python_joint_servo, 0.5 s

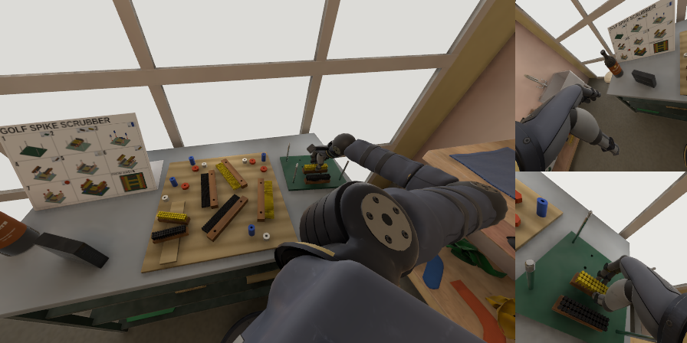R joints 112 130 -118 103 54 -49 34, 248 -690 65, 0 0 -100, 68 -74 0, 17, tips 15 30 124, 24 63 125, 6 63 125, -10 43 56, -22 42 51. L joints 4 118 36 118 110 -79 43, 401 304 462, 0 0 -100, -100 0 0, 96, tips 15 12 123, 21 -106 124, 4 -106 125, -13 -107 122, -28 -104 102. Torso joints 777. Base. Head -52 44. Camera 100 -65 604, 44 -57 -70, -79 -61 0
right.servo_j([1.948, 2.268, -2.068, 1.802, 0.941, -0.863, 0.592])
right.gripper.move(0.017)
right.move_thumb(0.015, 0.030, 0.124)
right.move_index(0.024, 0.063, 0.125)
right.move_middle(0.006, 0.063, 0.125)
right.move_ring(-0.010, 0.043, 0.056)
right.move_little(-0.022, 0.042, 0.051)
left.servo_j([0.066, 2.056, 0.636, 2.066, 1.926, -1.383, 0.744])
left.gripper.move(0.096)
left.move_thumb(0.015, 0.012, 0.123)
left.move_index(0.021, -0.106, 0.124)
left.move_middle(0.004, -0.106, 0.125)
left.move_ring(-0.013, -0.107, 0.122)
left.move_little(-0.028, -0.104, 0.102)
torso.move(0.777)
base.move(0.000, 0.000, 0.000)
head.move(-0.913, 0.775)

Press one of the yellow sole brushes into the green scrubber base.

right.servo_j([1.958, 2.259, -2.102, 1.788, 0.923, -0.841, 0.608])
right.gripper.move(0.002)
right.move_thumb(0.017, 0.047, 0.118)
right.move_index(0.023, 0.054, 0.122)
right.move_middle(0.006, 0.054, 0.121)
right.move_little(-0.021, 0.042, 0.051)
left.servo_j([0.067, 2.054, 0.636, 2.067, 1.926, -1.384, 0.744])
